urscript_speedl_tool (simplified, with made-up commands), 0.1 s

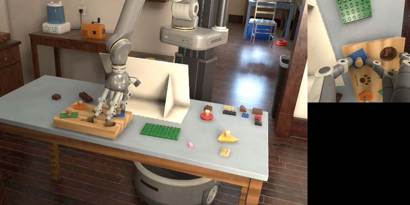R -125 607 1272, 0 100 0, -50 0 -86, 35, tips 0 -30 176, 30 116 164, 0 28 178, -30 115 164. Camera 677, 2 41 91, 100 -5 0

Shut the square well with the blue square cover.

speedl(in_tool([0.000, 0.000, -0.020, 0.00, 0.00, 0.00]), a=5)
rq_move(187)
set_thumb([0.000, 0.000, 0.000])
set_index([0.000, 0.013, -0.017])
set_middle([0.000, 0.000, 0.000])
set_ring([0.000, 0.012, -0.012])
